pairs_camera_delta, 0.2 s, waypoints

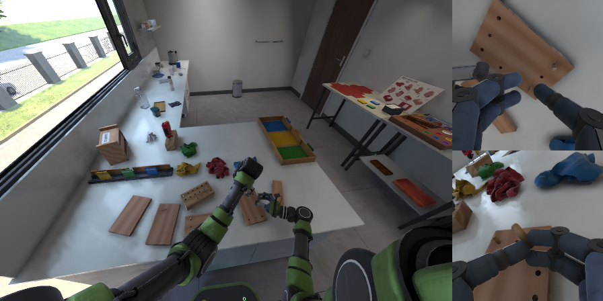R 185 257 852, -50 -29 82, 86 -13 49, 0, tips 0 -6 129, 12 8 131, -12 4 130. L 102 217 803, 22 74 63, -71 -32 63, 13, tips 0 15 145, 12 -15 147, -12 -14 147. Base. Head -6 43. Camera 1665, 0 -73 -69

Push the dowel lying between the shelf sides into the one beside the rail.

R: position x=+16 y=+6 z=+10 rotation rx=+3.8 ry=-1.1 rz=+4.7 thumb thumb_x=+0 thumb_y=+2 thumb_z=-1 index index_x=+0 index_y=-6 index_z=-4 middle middle_x=+0 middle_y=+0 middle_z=+0 | L: position x=+62 y=-12 z=+12 rotation rx=-1.1 ry=-1.2 rz=-4.9 grip=+1 thumb thumb_x=+0 thumb_y=+0 thumb_z=+0 index index_x=+0 index_y=+0 index_z=+0 middle middle_x=+0 middle_y=+0 middle_z=+0 | base forward=+0 left=+0 turn_left=+0.0
